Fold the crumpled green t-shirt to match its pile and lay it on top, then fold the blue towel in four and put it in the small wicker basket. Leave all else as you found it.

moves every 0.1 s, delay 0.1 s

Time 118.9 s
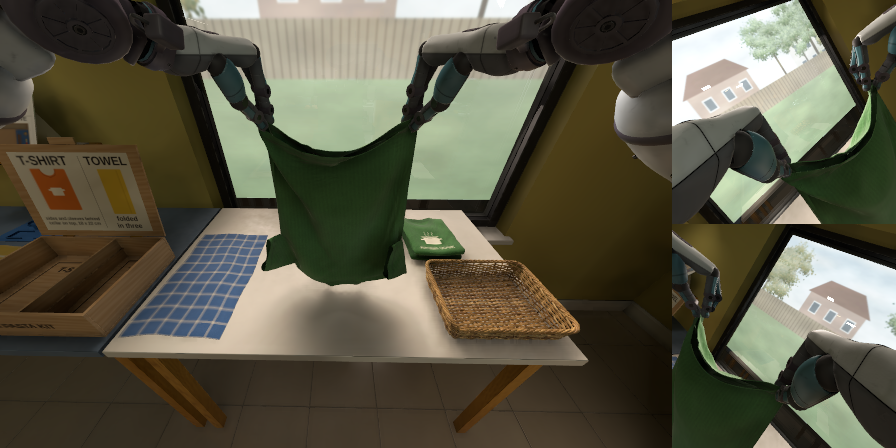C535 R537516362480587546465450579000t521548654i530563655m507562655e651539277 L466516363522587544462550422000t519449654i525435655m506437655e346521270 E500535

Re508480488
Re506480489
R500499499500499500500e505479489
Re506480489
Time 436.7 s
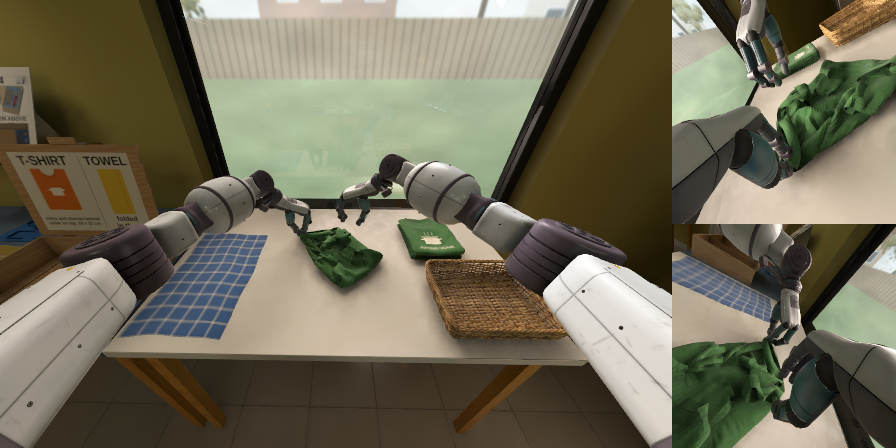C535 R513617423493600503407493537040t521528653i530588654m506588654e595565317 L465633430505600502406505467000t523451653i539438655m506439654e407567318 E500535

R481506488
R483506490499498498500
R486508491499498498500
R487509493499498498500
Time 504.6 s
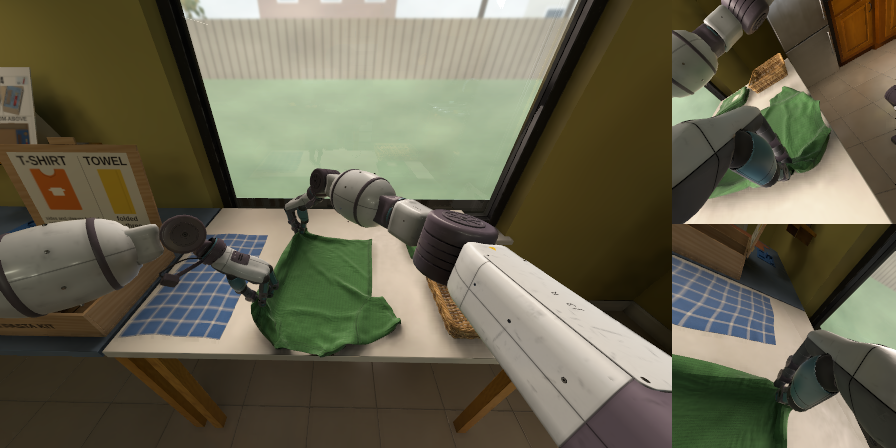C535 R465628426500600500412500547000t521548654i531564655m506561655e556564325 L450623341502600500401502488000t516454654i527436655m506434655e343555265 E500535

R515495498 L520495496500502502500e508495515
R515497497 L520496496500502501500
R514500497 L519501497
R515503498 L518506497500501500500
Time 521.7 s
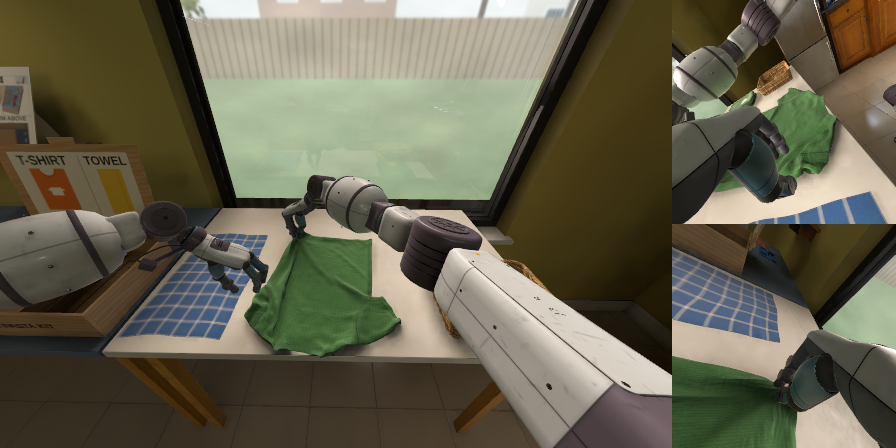C535 R461635427500600500412500547000t521548654i531564655m506561655e547567324 L437620349510599501401510491040t521472653i530412655m506411654e340554261 E500535

hold
L502504499500501501500t500496500i500505500m500503500
L504509498500502503500t500495500m500505500
L506515496499503505500t500496500
L507518496499504506500t500497499i500503499m500501500
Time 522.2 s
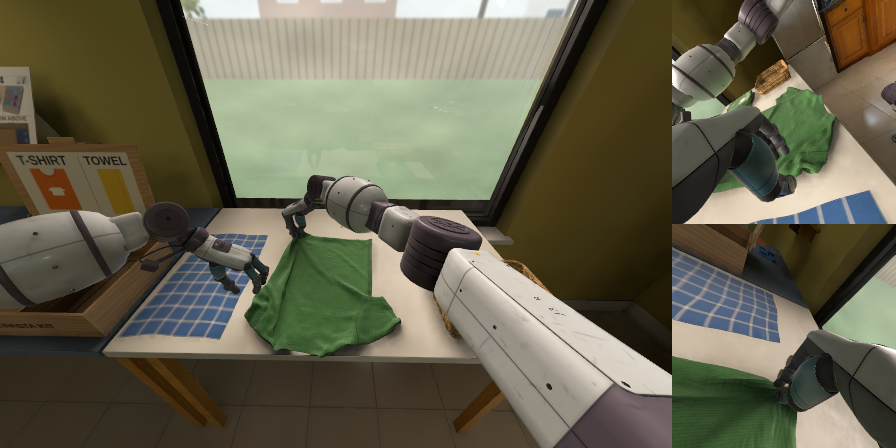C535 R461635427500600500412500547000t521548654i531564655m506561655e547567325 L438622348507600501401507493032t521468653i530416655m506415654e342555263 E500535

L506518497500503505500t500493499i500505499m500501500
L504516498500503504500t500500501i500499500
L502515498t500501500i500498500
L501514499
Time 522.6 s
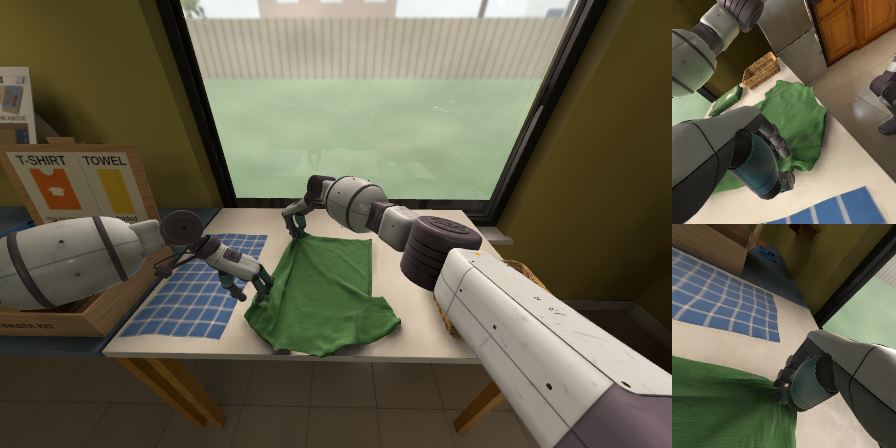C535 R461635427500600500412500547000t521548654i531564655m506561655e547567324 L440630347501600500400501498027t521465653i530419654m506416654e344558266 E500535

L500512500t500502500i500499500
L501511500
L501509500e501499502
L500506500e500498501
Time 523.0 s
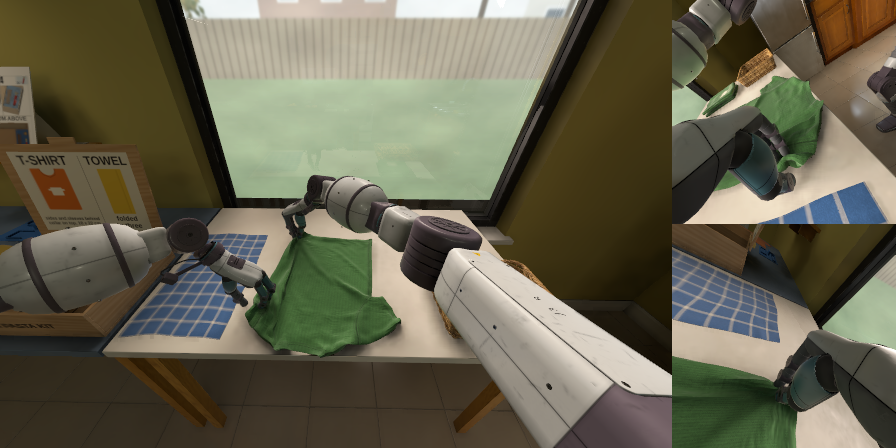C535 R461635427500600500412500547000t521548654i531564655m506561655e547567324 L440635347501600500400501498031t521468653i530417654m506416654e344559267 E500535

L500502500
hold
hold
Lm500500501
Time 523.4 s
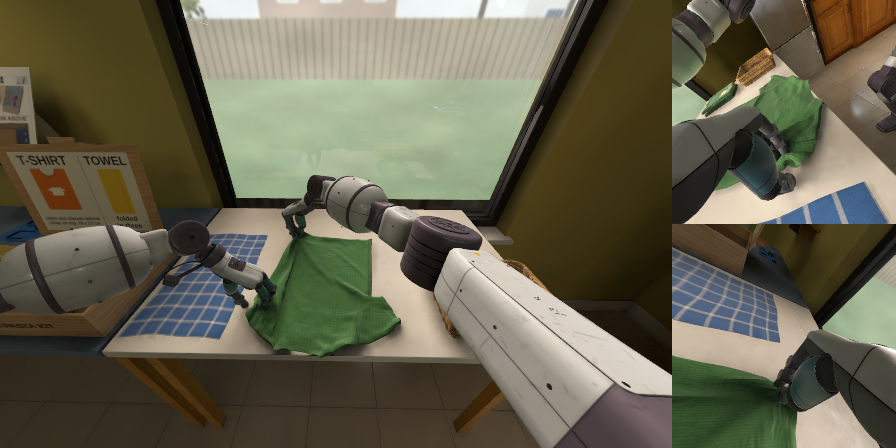C535 R461635427500600500412500547000t521548654i531564655m506561655e547567325 L440636347501600500400501498030t521468653i530417654m506417654e344559267 E500535

hold
Lt500498500i500500501m500501501
Lt500495500i500504500m500504500
Lt500495500m500505500
Lt500495500i500505500m500506500
Lt500496500i500504500m500505500
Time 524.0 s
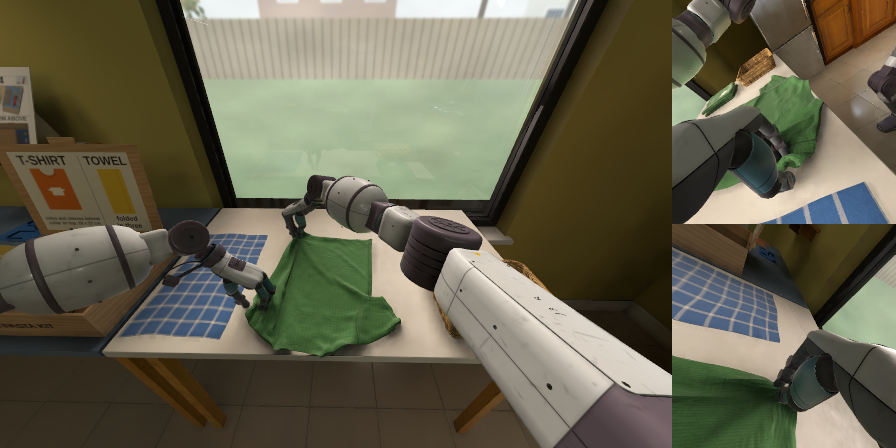C535 R461635427500600500412500547000t521548654i531564655m506561655e547567325 L440636347501600500400501498024t521464653i530420654m506420654e344559267 E500535

Lt500496500i500504500m500505500
Lt500496500i500505500m500505500
Lt500496500i500504500m500505500
Lt500495500i500504500m500505500
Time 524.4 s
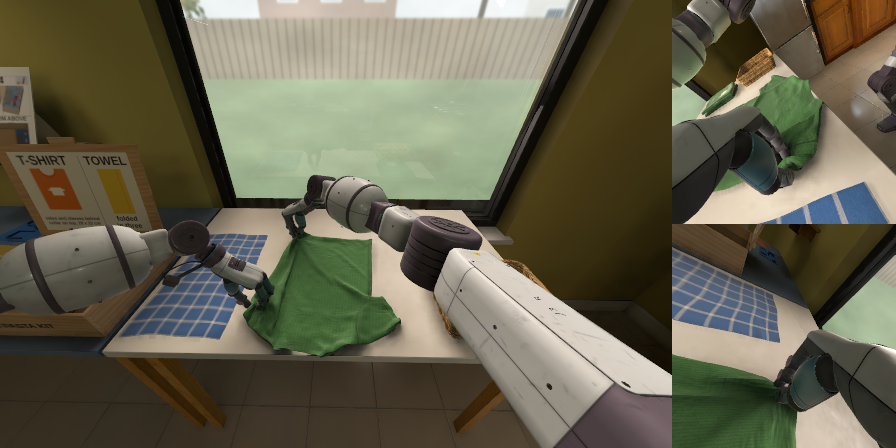C535 R461635427500600500412500547000t521548654i531564655m506561655e547567325 L440636347501600500400501498012t521459653i530426654m506427654e344559267 E500535

Lt500495500i500504500m500505500
Lt500495500i500504500m500505500
Lt500495500i500504500m500505500
Lt500494500i500505500m500505500
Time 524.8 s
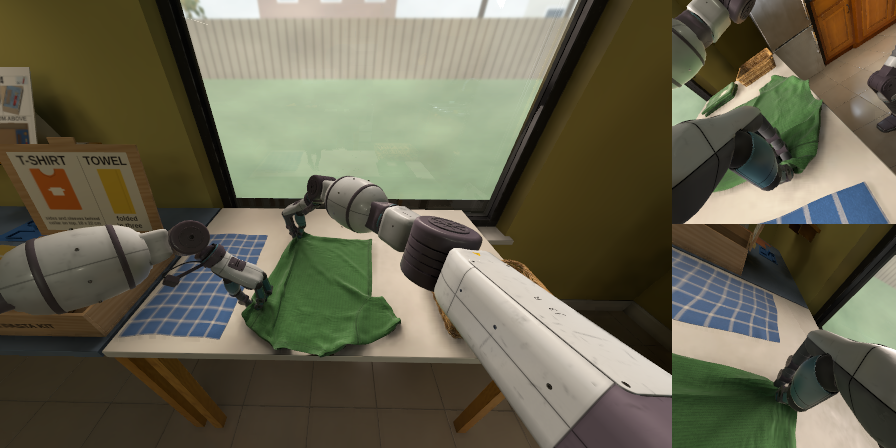C535 R461635427500600500412500547000t521548654i531564655m506561655e547567325 L440635347501600500400501498003t522455654i530430655m506432655e344559267 E500535

Lt500493500i500505500m500506500
Lt500497499i500506500
Lt500490497i500506498m500504498
Lt501479493i500512495m501507496
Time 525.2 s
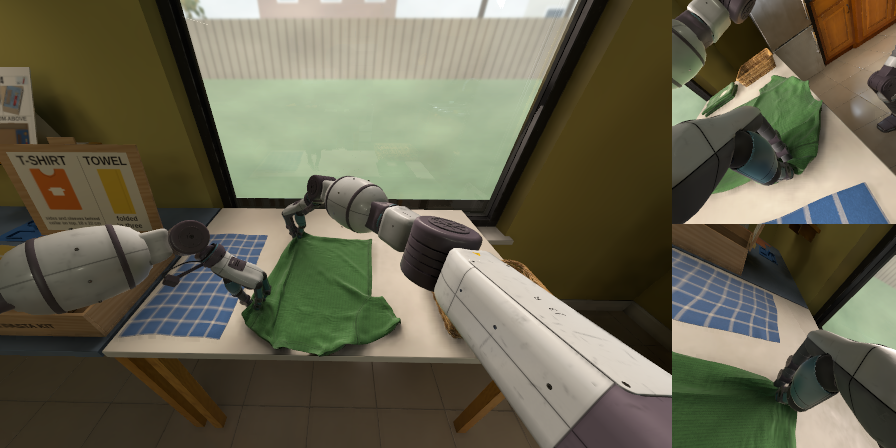C535 R461635427500600500412500547000t521548654i531564655m506561655e547567325 L441635347501600500400501498000t521455655i530433656m505436656e344559267 E500535

Lt503468489i499517492m501509495
Lt503467487i499519492m501510495
hold
hold
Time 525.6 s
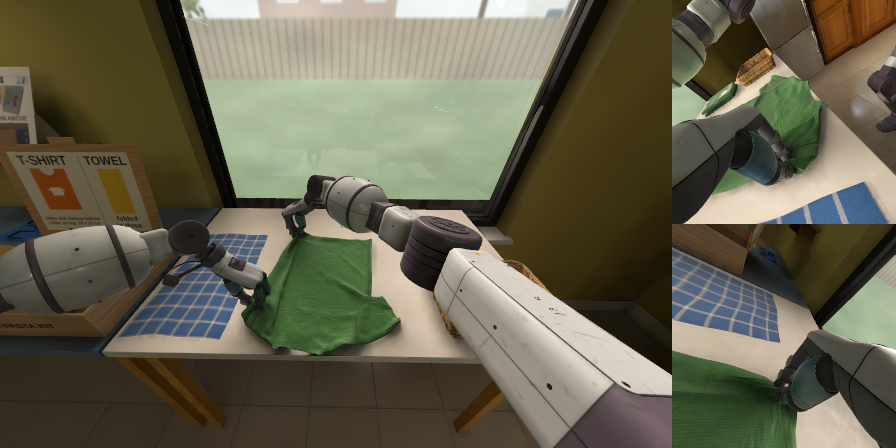C535 R461635427500600500412500547000t521548654i531564655m506561655e547567325 L440635347501600500400501498000t522452654i530432656m505437655e344559267 E500535

L500498500
L500493500
L501487500
L502482500
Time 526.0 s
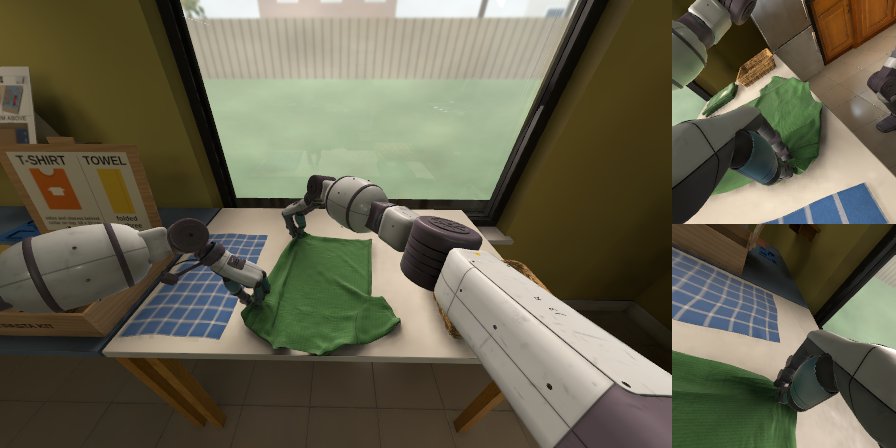C535 R461635427500600500412500547000t521548654i531564655m506561655e547567324 L441633347501600500400501498000t522452654i530432656m505438655e344558266 E500535

L503479500
L503480500500500498500
L504481499500500497500
L505482499500500497500
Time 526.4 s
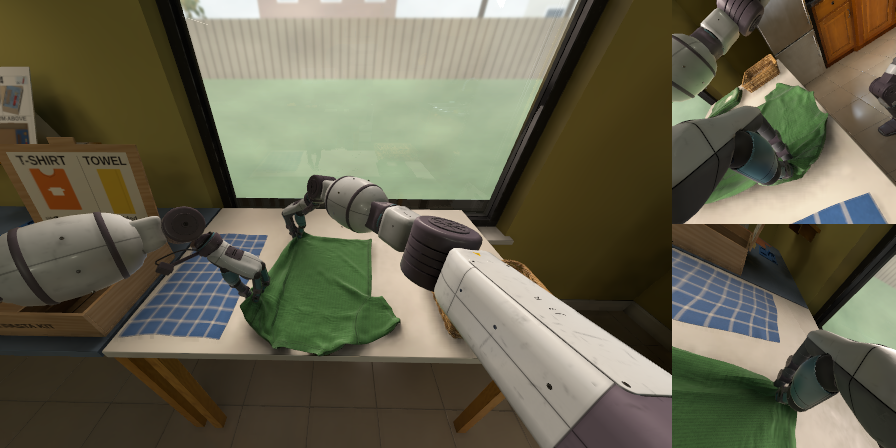C535 R461635427500600500412500547000t521548654i531564655m506561655e547567324 L442625347502600500400502498000t522452654i530432656m505438655e343556266 E500535

L505484499
L504489500500500498500e500495501
hold
L500499500
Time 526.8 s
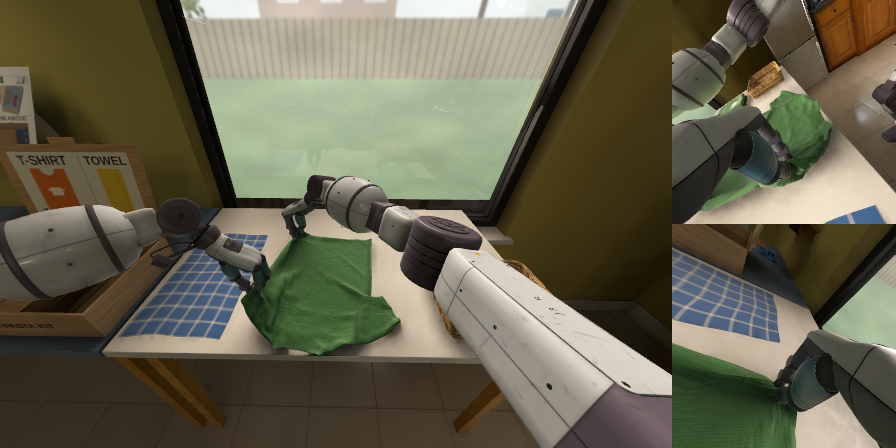C535 R461635427500600500412500547000t521548654i531564655m506561655e547567325 L444619347505600501400505498000t522452654i530432656m505438655e343555266 E500535

hold
L500500500
hold
hold
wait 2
